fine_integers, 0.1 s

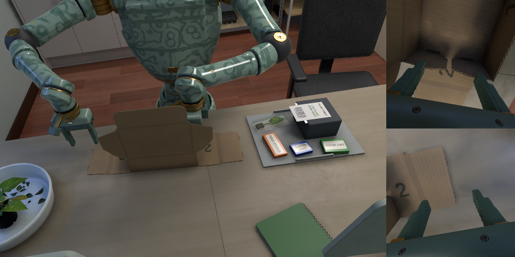R 517 -285 832, 1 0 -100, 7 -100 0, 68. L 507 86 831, 0 -1 -100, -100 -7 0, 79. Base. Camera 1153 146 1510, -70 -7 -71, -1 100 -8
51732,-28485,83244,-31359,-1056,-124,6831,50659,8573,83057,22939,-21414,143,7936,0,0,0

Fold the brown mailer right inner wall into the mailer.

52623,-30487,81410,-31389,-1053,-184,6831,50693,8628,82211,22898,-21375,16,7960,0,-5,-1
